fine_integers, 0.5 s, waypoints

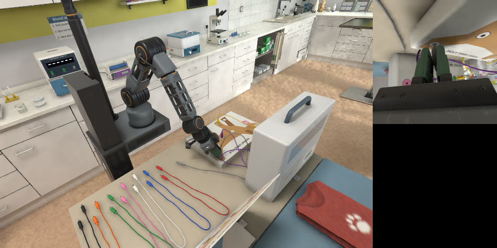R 187 -460 69, 39 -37 -85, 68 73 -1, 10. Base. Camera -299 -886 699, 49 65 -58, 75 -65 -8
18676,-45982,6866,9494,24274,-2832,1033,0,0,0

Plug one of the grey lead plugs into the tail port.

18660,-45991,6317,9505,24266,-2832,46,2,0,-2
